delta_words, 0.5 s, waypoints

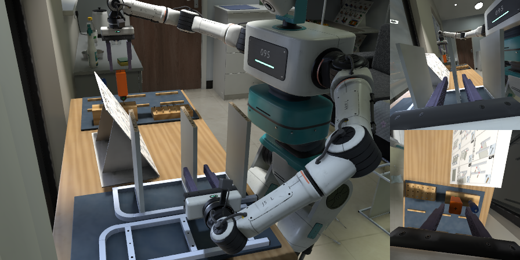R -312 424 1501, 0 100 0, -97 0 -25, 65. L 5 525 842, -26 0 97, 97 0 26, 45. Base. Camera 675, 0 43 90, 100 0 0

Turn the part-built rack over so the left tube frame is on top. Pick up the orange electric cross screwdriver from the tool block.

R right 1 down 111 away 1 tipaway 0 L left 26 down 1 away 97 tipaway 0 B500500500
